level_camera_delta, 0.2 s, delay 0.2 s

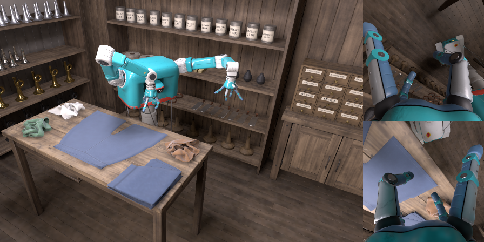R -172 798 1560, 0 100 0, 91 0 -42, 55, tips 0 -35 123, 93 0 111, 0 34 123, -93 0 111. L 342 755 1637, 0 100 0, -51 0 -86, 55, tips 0 34 123, 95 0 110, 0 -34 123, -95 0 110. Base. Camera 1774, 2 50 86, 100 -3 0

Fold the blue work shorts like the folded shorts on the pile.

R500500500500500500501t500500500i503500497m500500500r497500497 L500500501500500500501i502500499m500500500r498500499 B584500501
